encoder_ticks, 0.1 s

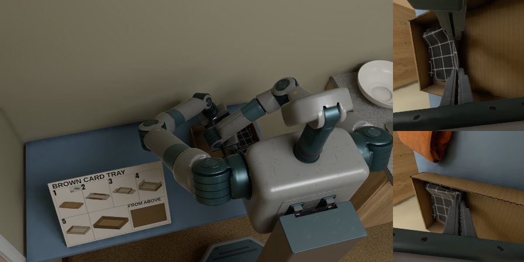R joints 68 -5 -121 83 -121 94 -73, 505 -19 36, 25 -51 -82, 15 86 -48, 3. L joints 56 20 -86 71 90 -54 -138, 595 -19 37, -12 -51 -85, -6 86 -51, 4. Torso joints 891. Base. Camera -386 438 1550, 55 -17 -82, -24 -97 4
2816,1994,669,2994,670,3115,1220,3,2682,2271,1071,2851,3076,1429,484,4,891,0,0,2048

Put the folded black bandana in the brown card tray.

2813,1989,669,2985,670,3112,1218,0,2679,2275,1073,2851,3076,1432,480,6,891,0,0,2048
